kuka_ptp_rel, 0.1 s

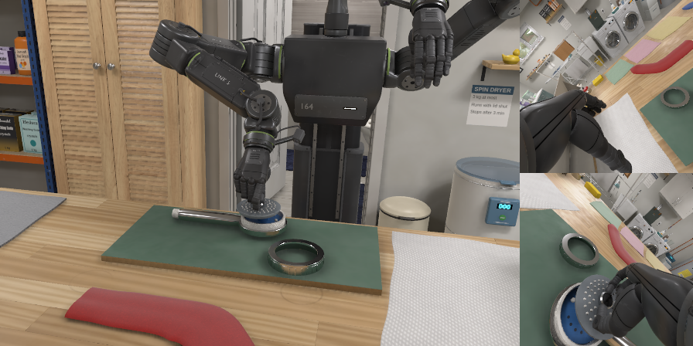R joints 107 35 -121 108 56 -59 89, 560 -122 66, 0 0 -100, 100 -4 0, 11, tips 14 22 91, 15 54 92, 5 37 53, -9 35 47, -18 35 43. L joints 141 37 -120 98 99 -68 56, 548 154 334, 0 0 -100, -100 0 0, 81, tips 13 10 103, 18 -89 104, 3 -90 105, -11 -90 102, -24 -88 86. Torso joints 695. Camera 1423 20 446, -93 -15 -33, -17 99 2

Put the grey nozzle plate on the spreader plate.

R: PTP_REL {A1 -0.02, A2 0.00, A3 0.04, A4 0.16, A5 -0.08, A6 -0.13, A7 0.15}
R: GRIP(0.0)
